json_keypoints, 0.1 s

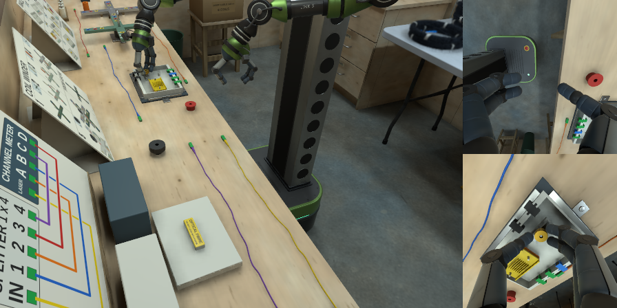R 512 -130 45, 1 0 -100, -67 -74 0, 20, tips 0 -19 145, 12 18 146, -12 18 147. L 273 152 92, 0 0 -100, 100 -9 0, 52, tips 0 35 132, 12 -34 133, -12 -34 133. Base. Camera 710 1116 657, -32 -70 -64, -92 39 4
{"right": {"points": [511.6, -129.3, 164.7, 525.7, -115.0, 44.7, 498.9, -144.7, 44.7], "thumb": [0.0, -19.0, 144.9], "index": [11.5, 18.0, 146.3], "middle": [-11.5, 18.3, 146.8]}, "left": {"points": [272.6, 152.4, 212.3, 308.4, 149.2, 92.3, 236.9, 155.6, 92.3], "thumb": [0.0, 35.0, 132.1], "index": [11.5, -34.0, 133.1], "middle": [-11.5, -33.7, 133.5]}, "base": [0.0, 0.0, 0.000]}

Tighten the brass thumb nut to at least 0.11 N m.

{"right": {"points": [511.6, -129.1, 165.1, 518.1, -109.9, 45.0, 504.6, -149.2, 45.2], "thumb": [0.0, -19.1, 144.9], "index": [11.5, 18.1, 146.3], "middle": [-11.5, 19.1, 146.8]}, "left": {"points": [272.6, 152.4, 212.4, 308.4, 149.1, 92.4, 236.9, 155.5, 92.4]}}
